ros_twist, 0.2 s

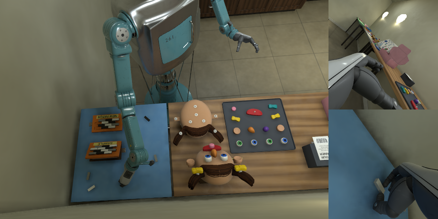R 404 -604 0, -38 -21 -90, 48 -88 0, 9, tips 18 30 107, 18 64 108, 7 44 74. L 302 410 79, 77 -63 0, -63 -77 2, 96, tips 15 12 123, 21 -106 124, 4 -106 125. Base. Camera 648 -445 1114, -33 20 -92, 63 77 -6

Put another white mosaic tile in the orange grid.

right_twist: {linear: {x: 0.000, y: 0.000, z: -0.006}, angular: {x: 0.00, y: 0.00, z: 0.00}}
right_gripper: {position: 0.009}
right_thumb: {thumb_x: 0.000, thumb_y: 0.000, thumb_z: 0.000}
right_index: {index_x: 0.000, index_y: 0.000, index_z: 0.000}
right_middle: {middle_x: 0.000, middle_y: 0.000, middle_z: 0.000}
left_twist: {linear: {x: 0.000, y: 0.000, z: 0.000}, angular: {x: 0.00, y: 0.00, z: 0.00}}
left_gripper: {position: 0.096}
left_thumb: {thumb_x: 0.000, thumb_y: 0.000, thumb_z: 0.000}
left_index: {index_x: 0.000, index_y: 0.000, index_z: 0.000}
left_middle: {middle_x: 0.000, middle_y: 0.000, middle_z: 0.000}
cmd_vel: {linear: {x: 0.000, y: 0.000}, angular: {z: 0.00}}
